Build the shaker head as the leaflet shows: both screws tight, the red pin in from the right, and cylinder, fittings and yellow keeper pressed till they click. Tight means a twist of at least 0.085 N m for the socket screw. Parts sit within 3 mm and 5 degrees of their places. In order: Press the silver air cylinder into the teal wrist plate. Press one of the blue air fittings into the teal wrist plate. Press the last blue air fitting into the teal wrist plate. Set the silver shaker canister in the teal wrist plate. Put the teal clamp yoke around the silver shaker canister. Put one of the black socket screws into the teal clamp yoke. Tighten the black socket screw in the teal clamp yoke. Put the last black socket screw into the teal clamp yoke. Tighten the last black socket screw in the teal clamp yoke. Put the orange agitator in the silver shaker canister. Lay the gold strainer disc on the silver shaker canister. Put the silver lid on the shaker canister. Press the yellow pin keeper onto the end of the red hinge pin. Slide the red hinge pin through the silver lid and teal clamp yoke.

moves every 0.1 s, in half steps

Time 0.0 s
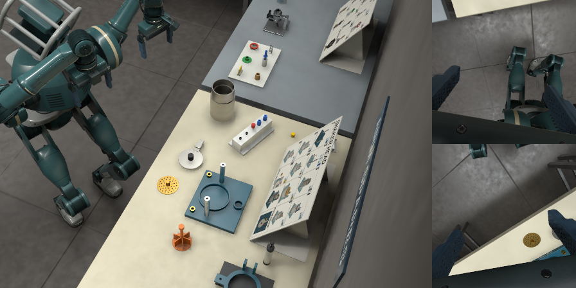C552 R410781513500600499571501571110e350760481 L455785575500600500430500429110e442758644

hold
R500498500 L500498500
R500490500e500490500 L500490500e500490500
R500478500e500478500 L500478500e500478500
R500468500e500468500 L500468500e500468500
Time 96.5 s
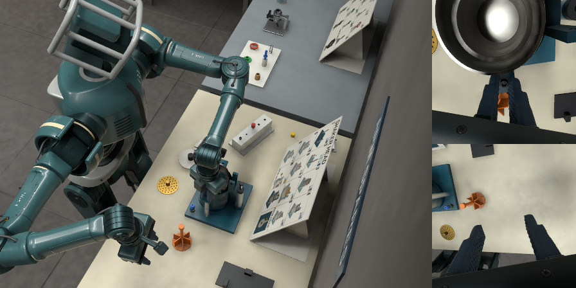C552 R467783381522597514476519405053e384753365 L503824446499600500580500441014e522756518

L500500500500392500500
L500500500500394498500
L500500500500392498500e498494496
L500500500500392500500
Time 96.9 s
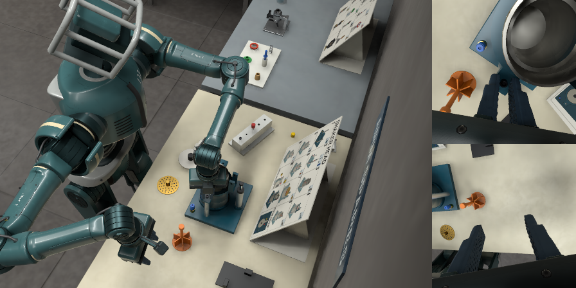C552 R467783381522597514476519405053e384752365 L503824446500600500599500516014e522756518

L500500500500392500500
L500500500500392500500
L500500500500392500500
L500500500500400500500
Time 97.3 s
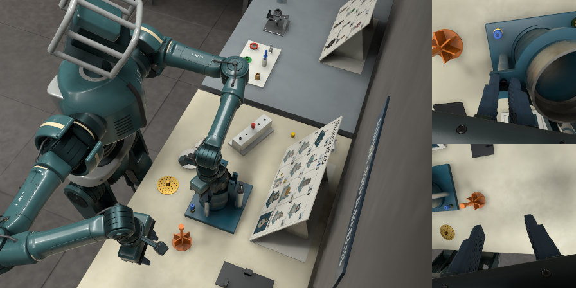C552 R467783381522597514476519405053e384752365 L503824446499600500558500582014e522756518

L500500500500438498500
L500500500500478498500
L500500500500496500500
hold
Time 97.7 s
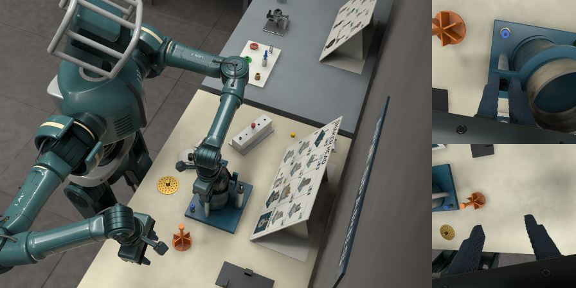C552 R467783381522597514476519405053e384752365 L503824446500600500541500591014e522756518

L500500500500500500486
hold
hold
hold
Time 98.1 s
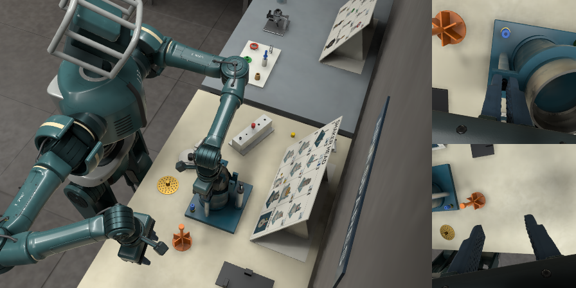C552 R467783381522597514476519405053e384752365 L503824446500600500541500591008e522755518

L500500500500508500500
L500500500500546500500
L500500500500586500500
L500500500500606500500
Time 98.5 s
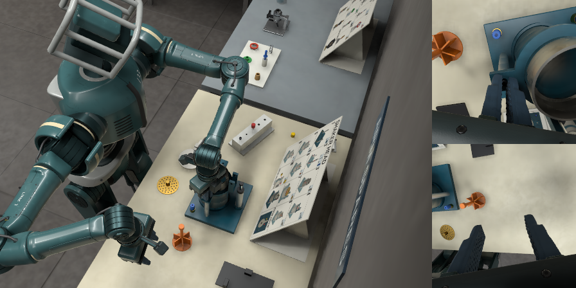C552 R467783381522597514476519405053e384752365 L503824446500600500575500566008e522756518

L500500500500610502500
L500500500502612500500e500492502
L500500500500610500500
L500500500500610500500
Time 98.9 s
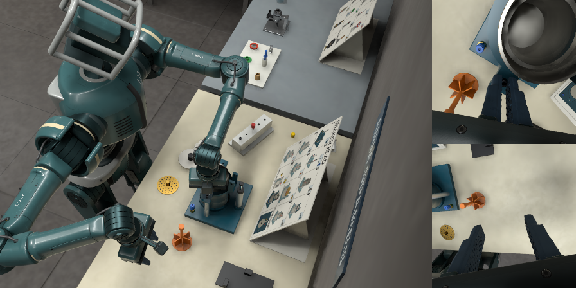C552 R467783381522597514476519405053e384753365 L503824446500600500599500490008e522755518

L500500500500610500500
L500500500500612500500
L500500500502612500500
L500500500502610500500
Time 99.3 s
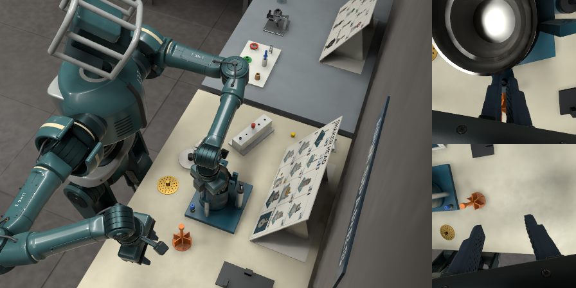C552 R467783381522597514476519405053e384753365 L503824446500600500560500420008e522756518

L500500500500610500500
L500500500500612502500
L500500500500610502500
L500500500500610500500
